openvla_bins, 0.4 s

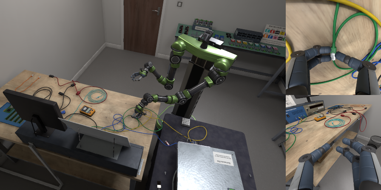R -98 -170 1756, -86 50 -11, -46 -66 60, 22, tips 0 -17 146, 12 31 147, -12 13 147. L -65 217 1538, -28 79 55, -71 21 -67, 7, tips 0 12 128, 12 -13 130, -12 -11 130. Base. Camera 2107, 8 -70 -70

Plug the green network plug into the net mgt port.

128 128 128 128 128 128 37 128 128 128 128 119 128 128 130 128 120 105 121 128 128 128 0 128 128 128 128 128 128 128 128 128 128 128 128
